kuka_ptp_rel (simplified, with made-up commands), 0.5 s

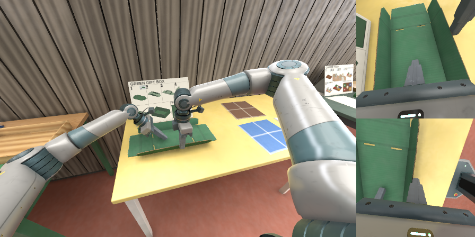R joints 109 38 -111 118 -80 76 -11, 522 -169 61, -1 0 -100, -100 5 1, 0. L joints 74 17 -74 83 93 -67 -34, 650 -103 19, -4 -60 -80, -100 7 0, 0. Torso joints 557. Base. Head -17 35. Camera 137 -26 519, 78 -24 -58, -30 -95 0

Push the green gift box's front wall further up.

R: PTP_REL {A1 -0.86, A2 -1.64, A3 -0.16, A4 -7.35, A5 1.11, A6 0.47, A7 -5.76}
L: PTP_REL {A1 -0.02, A2 -0.02, A3 -0.01, A4 -0.06, A5 0.00, A6 0.00, A7 -0.05}
